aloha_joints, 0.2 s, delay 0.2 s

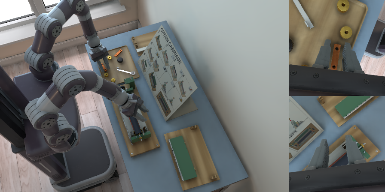R joints -16 -3 47 110 -93 27 -45, 438 -183 194, 51 -32 -80, -53 -85 0, 38. L joints 34 44 29 105 64 31 5, 350 256 24, 10 -49 -86, -98 -21 1, 28. Torso joints 713. Base. Camera 266 -747 1474, 14 45 -88, 94 -34 -2
[0.585, 0.761, 0.498, 1.836, 1.119, 0.546, 0.095, 0.30, -0.282, -0.049, 0.826, 1.926, -1.619, 0.467, -0.784, 0.41, 0.713, 0.000, 0.000, 0.000]

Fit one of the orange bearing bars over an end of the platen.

[0.590, 0.758, 0.504, 1.834, 1.128, 0.551, 0.080, 0.00, -0.282, -0.049, 0.826, 1.927, -1.619, 0.467, -0.784, 0.41, 0.713, 0.000, 0.000, 0.000]
